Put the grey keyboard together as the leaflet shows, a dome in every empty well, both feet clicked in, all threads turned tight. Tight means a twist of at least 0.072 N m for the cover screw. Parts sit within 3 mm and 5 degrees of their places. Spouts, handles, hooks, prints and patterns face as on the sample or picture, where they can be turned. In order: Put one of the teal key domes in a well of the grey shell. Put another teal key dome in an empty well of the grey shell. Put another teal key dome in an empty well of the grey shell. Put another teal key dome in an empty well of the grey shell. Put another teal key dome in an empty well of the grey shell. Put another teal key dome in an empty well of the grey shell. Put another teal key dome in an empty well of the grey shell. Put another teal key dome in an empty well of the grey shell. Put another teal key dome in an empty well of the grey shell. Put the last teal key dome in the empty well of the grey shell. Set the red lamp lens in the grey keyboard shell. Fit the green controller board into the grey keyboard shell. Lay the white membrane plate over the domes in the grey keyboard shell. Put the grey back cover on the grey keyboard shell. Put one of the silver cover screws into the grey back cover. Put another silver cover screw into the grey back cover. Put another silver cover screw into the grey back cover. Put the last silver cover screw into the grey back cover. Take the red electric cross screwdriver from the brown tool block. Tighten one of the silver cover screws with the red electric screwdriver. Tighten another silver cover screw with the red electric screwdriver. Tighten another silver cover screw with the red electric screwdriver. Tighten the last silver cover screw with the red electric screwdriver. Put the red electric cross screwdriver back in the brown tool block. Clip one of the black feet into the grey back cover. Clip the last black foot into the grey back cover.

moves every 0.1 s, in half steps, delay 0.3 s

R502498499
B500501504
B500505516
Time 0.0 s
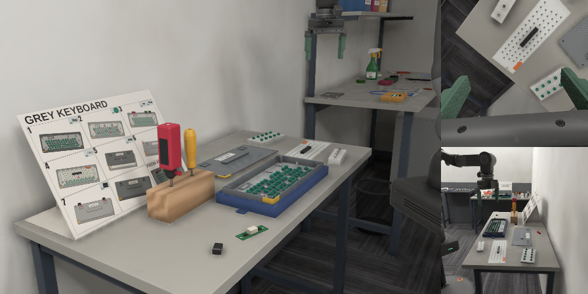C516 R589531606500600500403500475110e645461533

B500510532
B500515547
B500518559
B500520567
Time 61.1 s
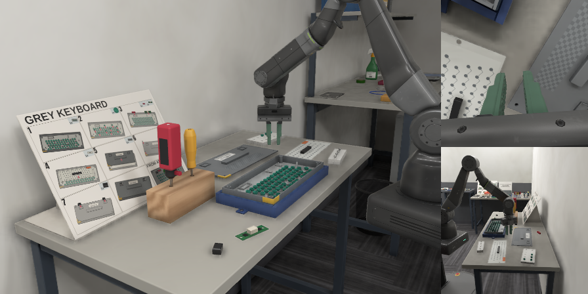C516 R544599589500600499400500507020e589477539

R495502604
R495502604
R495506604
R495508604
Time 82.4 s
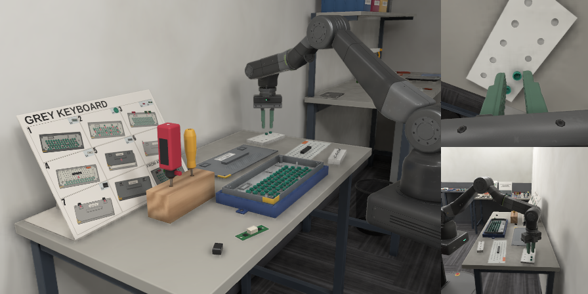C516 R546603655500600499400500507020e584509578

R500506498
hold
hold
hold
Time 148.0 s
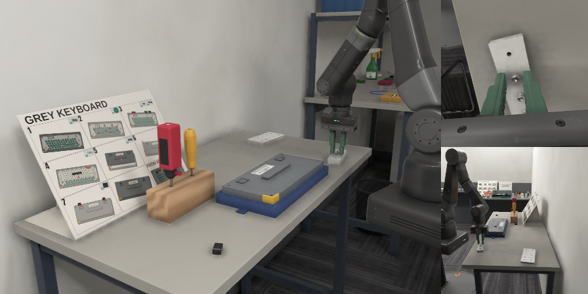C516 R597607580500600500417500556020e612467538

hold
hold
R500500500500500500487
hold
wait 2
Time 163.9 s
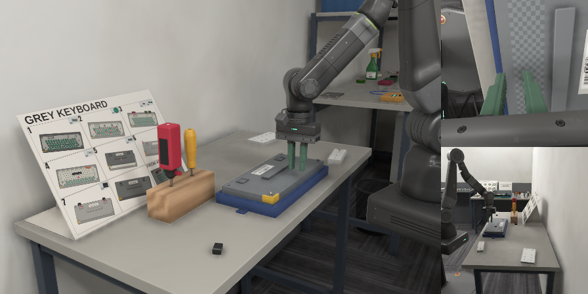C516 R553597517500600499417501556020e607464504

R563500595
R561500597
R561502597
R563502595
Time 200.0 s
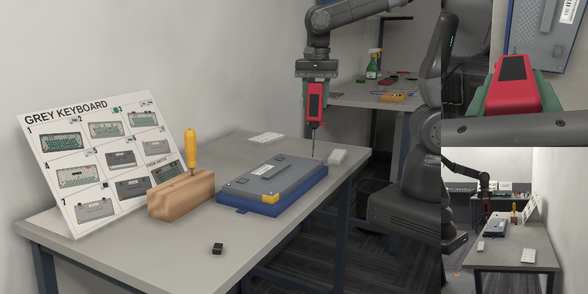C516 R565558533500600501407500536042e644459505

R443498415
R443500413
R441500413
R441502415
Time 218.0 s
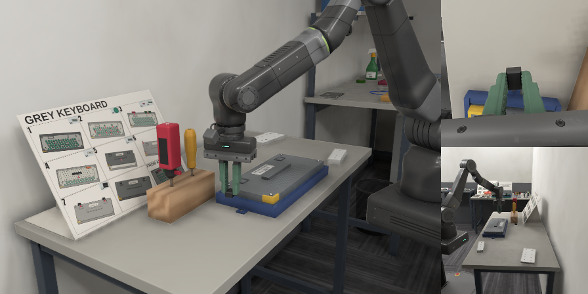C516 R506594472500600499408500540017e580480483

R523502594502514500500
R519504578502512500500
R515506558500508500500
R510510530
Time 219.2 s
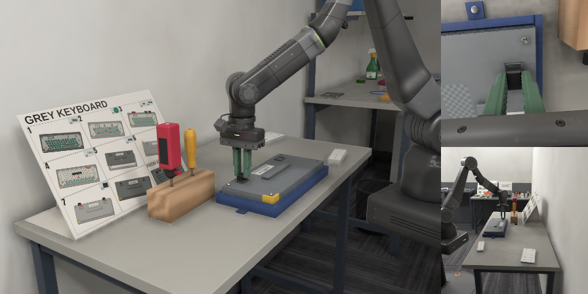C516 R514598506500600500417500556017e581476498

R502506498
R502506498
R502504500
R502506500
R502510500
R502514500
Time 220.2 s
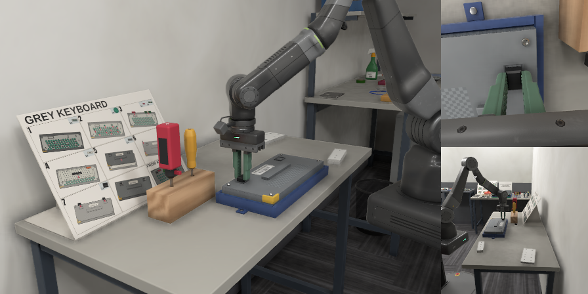C516 R514599506500600500417500556017e580476498

R502526500
R502530500
R502534500
hold
hold
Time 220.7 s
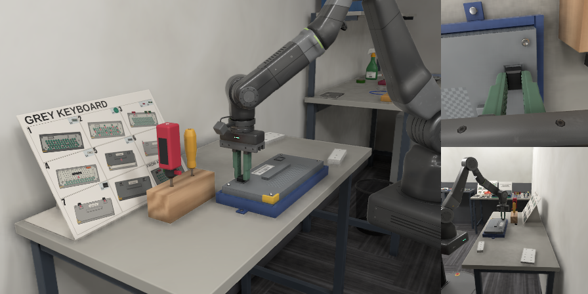C516 R514599506500600500417500556017e580477498

hold
R502524500
R502514500
R502504500
R502496500
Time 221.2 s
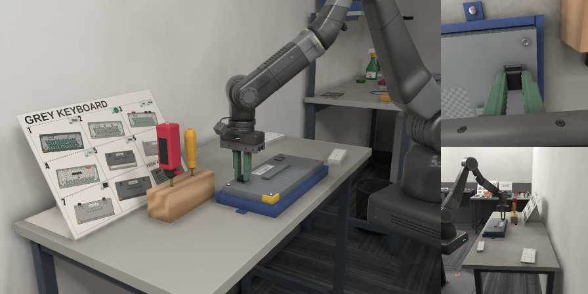C516 R514600506500600500417500556017e580477498

R502494500
hold
hold
R502498500500500500500
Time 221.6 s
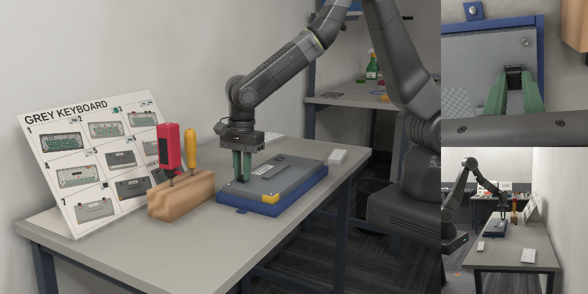C516 R514600506501600500417500556017e580477498

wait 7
R502498500500500500512
hold
hold
hold
hold
hold
hold
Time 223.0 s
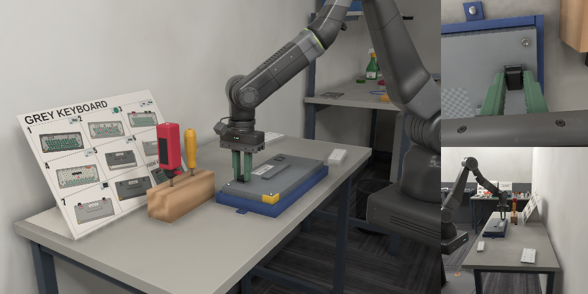C516 R514600506500600500417500556028e580477498

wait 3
R502500500
hold
R504500500
hold
hold
R500496500
R500488500
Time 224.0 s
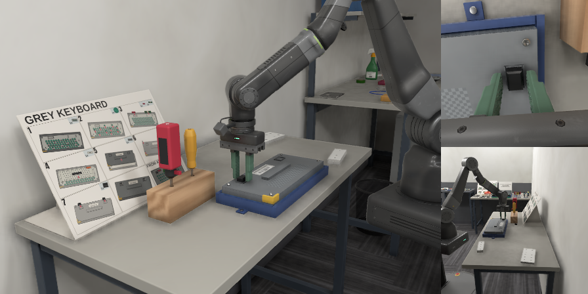C516 R514600505500600500417500556029e580477498

R500480504500498500500
R496478518500484500500
R488482534500466500500
R481490546500452500500
R479496552500446500500
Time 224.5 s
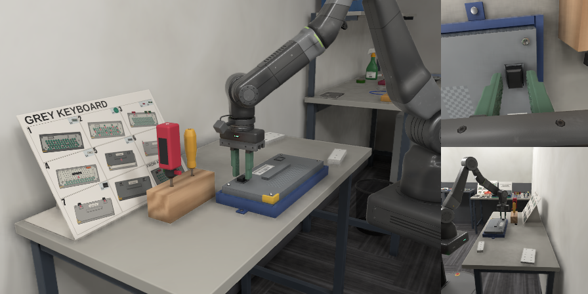C516 R514598506501600500417500556029e581476498

R475498550500442500500
R471500544500442500500
R462500534500442500500
R458498527500442500500
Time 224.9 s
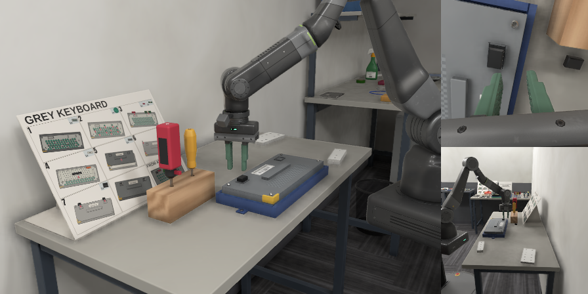C516 R510595514500600500404500527029e580477502

R454500517500440500500
R452502509500442502500
R452510505500442502500
R456520503500442502500
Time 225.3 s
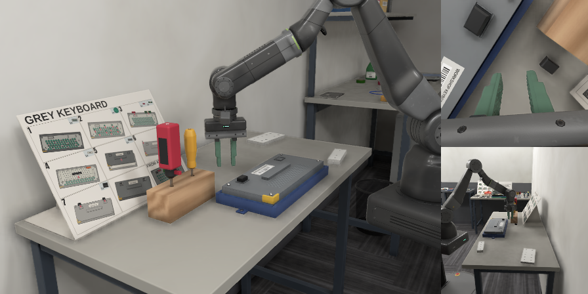C516 R502595522501600500401501485029e574481506

R466534502500442500500
R476546500500444500500
R488544500500454500500
R496534500500468502500
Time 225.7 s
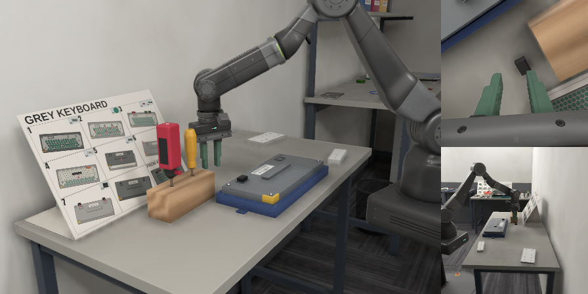C516 R492598524500600500417500444029e566487506

R502518500500482502500
R504506500
hold
hold
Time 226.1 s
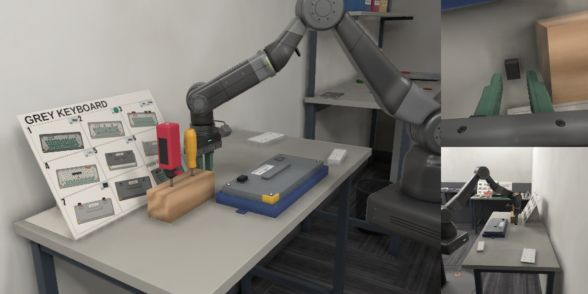C516 R488607524500600500440500420029e560493507

hold
hold
R502496500
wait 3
R508502498
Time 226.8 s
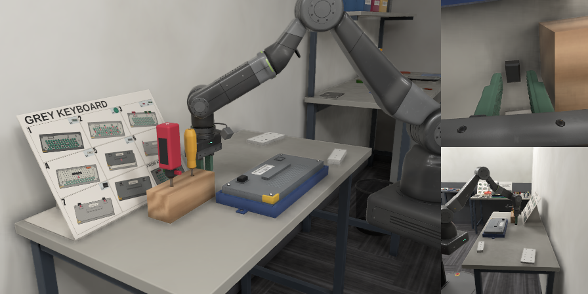C516 R488608524500600500442500418029e560493507

R512508496
R510512496
R506516498
R502510500
hold
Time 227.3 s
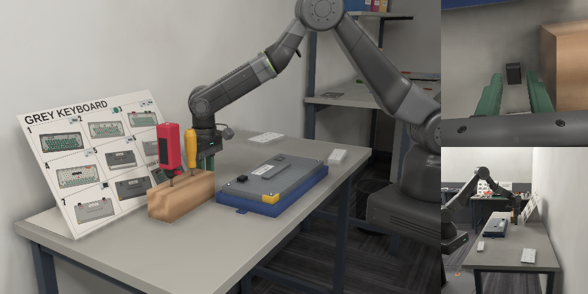C516 R489609523500600500442500418029e560493506

hold
R504498500500500500471
hold
R502498500
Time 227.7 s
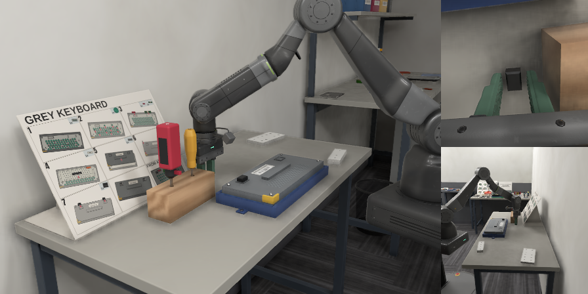C516 R489611523500600500442500418029e560494506

hold
hold
hold
hold
hold
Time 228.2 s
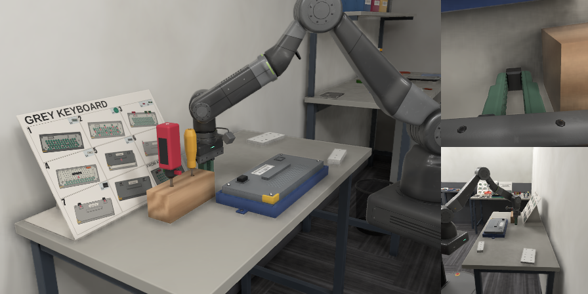C516 R489611523500600500442500418017e560494506

R502488500
R504476500500502500500
R510454504500516500500
R522438510500534500500
R542434519500546500500
R560440527500554500500
R570456533500558500500
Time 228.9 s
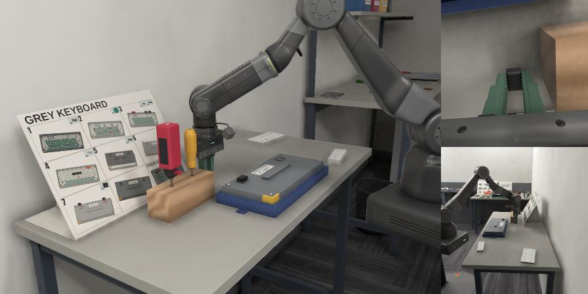C516 R490606524500600500439500421017e562491506

R574472537500558500500
R576484537500556500500
R576490537500556500500
R576494537500558500500
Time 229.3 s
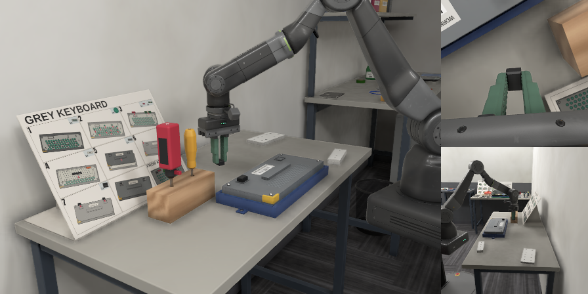C516 R501594529500600500414500450017e573481509

R576498537500558498500
R576500537500558498500
R578502537500558500500
R584502539500558500500
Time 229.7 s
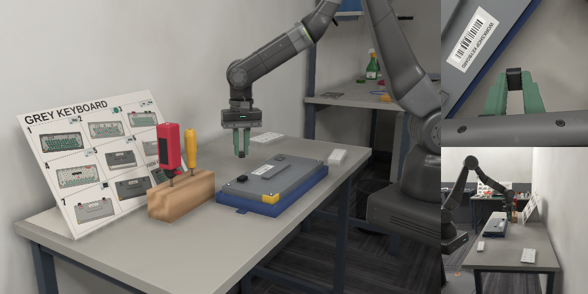C516 R517592537500600500401500490017e584474513

R585506541500554500500
R572514535500546500500
R554520527500534498500
R530516516502518498500
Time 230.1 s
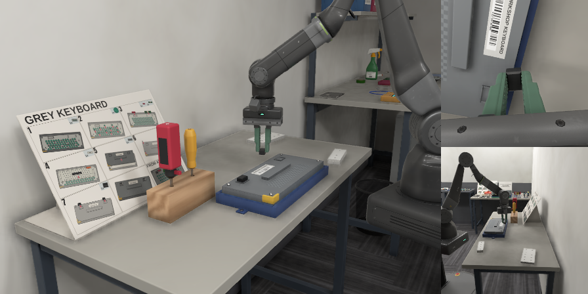C516 R533593545500600499405500533017e593470516

R510512504502506500500
R502508498
R502506500
hold
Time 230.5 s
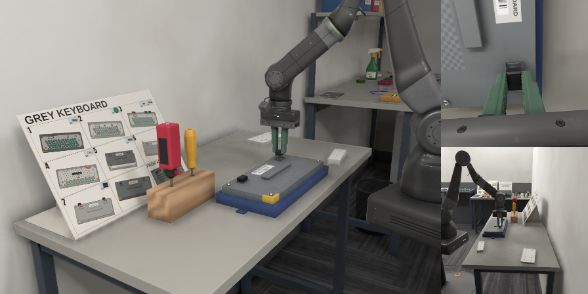C516 R545596551500600499417501556017e597468519

hold
hold
R500502500
R500506500
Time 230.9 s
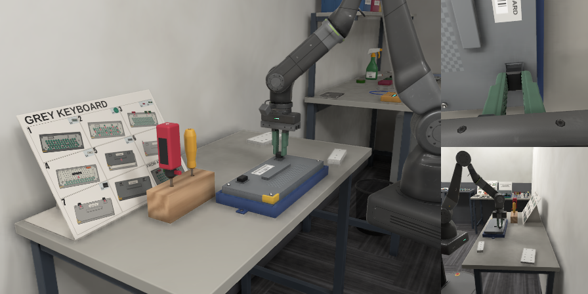C516 R545598551500600500417500556017e596469519

R500508500
R502506500
R502506500
R502508500
R502514500
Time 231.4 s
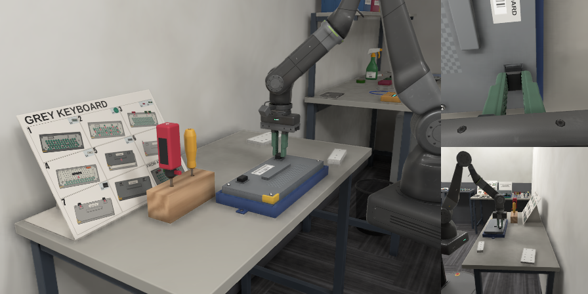C516 R545599551500600500417500556017e595469519

R502518500
R502522500
R502528500
R502532500
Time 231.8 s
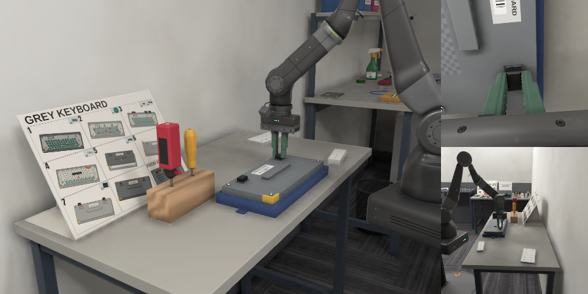C516 R545599551500600500417500556017e594469519

R502536500
R502534500
R502532500
hold
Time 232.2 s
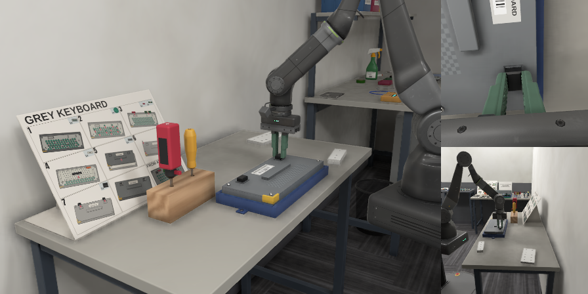C516 R545599551499600500417499556017e594470519

hold
R502522500
R502514500
R502502500
R502494500
R502492500
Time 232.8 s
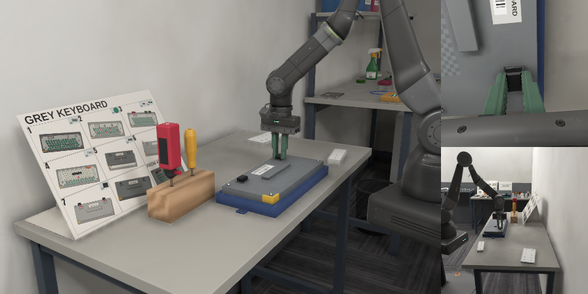C516 R545600551499600500417499556017e594470519

hold
hold
R502498500
hold
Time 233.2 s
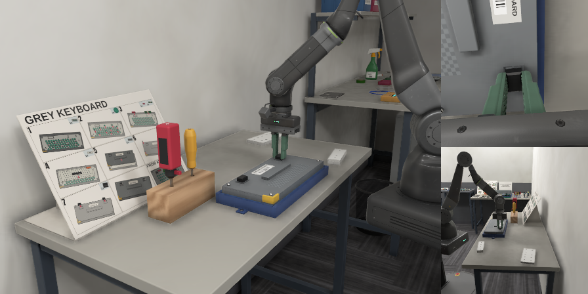C516 R545600551500600500417500556017e594470519

R502498500500500500500
hold
hold
hold
hold
hold
R502498500500500500512
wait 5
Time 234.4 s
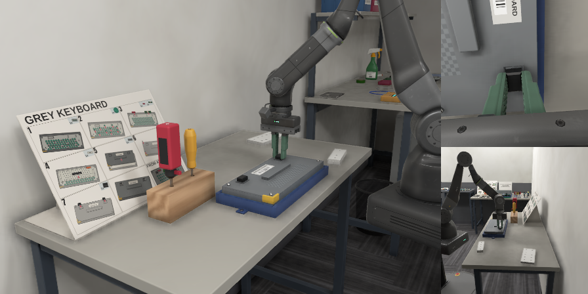C516 R545600551499600500417500556017e594469519

hold
hold
R502502500
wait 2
R502494500500502500540
R502468500500502500540
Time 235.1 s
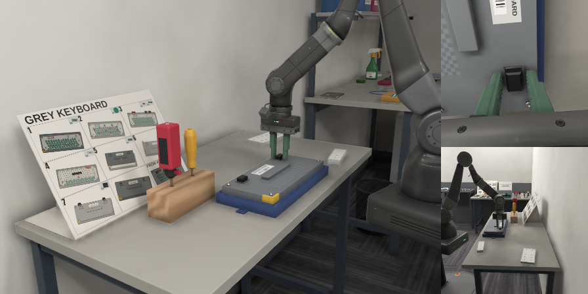C516 R545600551500600500417500556029e594470519

R502438500500500500540
R504410500500500500540
R502398500500500500540
R502412500500500500523
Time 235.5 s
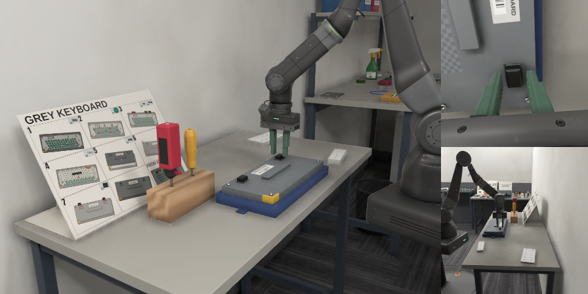C516 R544596551500600500417500557029e596469519

R502436500
R502466500
hold
R500500500
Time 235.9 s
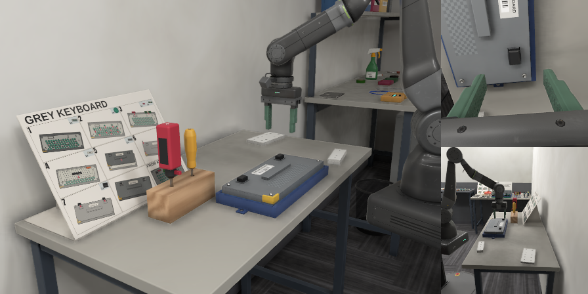C516 R545577551500600500417500556071e609463515

hold
hold
hold
hold
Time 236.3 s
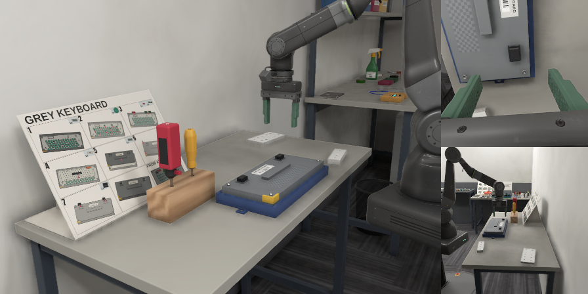C516 R545574551500600500417500556080e611463514

hold
hold
hold
hold
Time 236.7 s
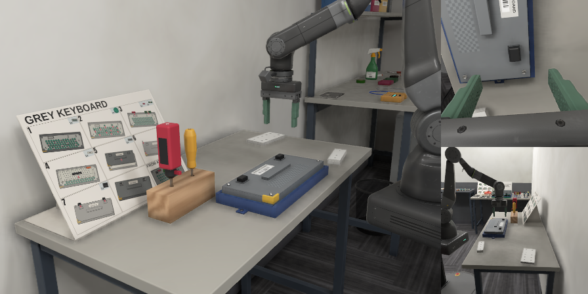C516 R545574551500600500417500556080e611463514

hold
hold
hold
hold
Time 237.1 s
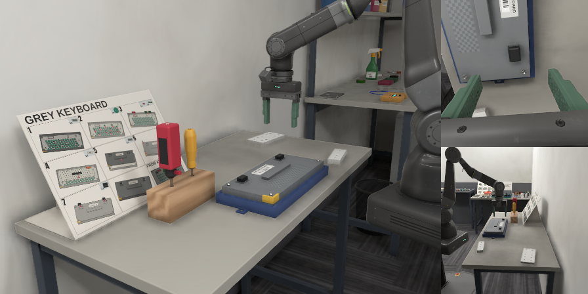C516 R545574551500600500417500556080e611463514

done
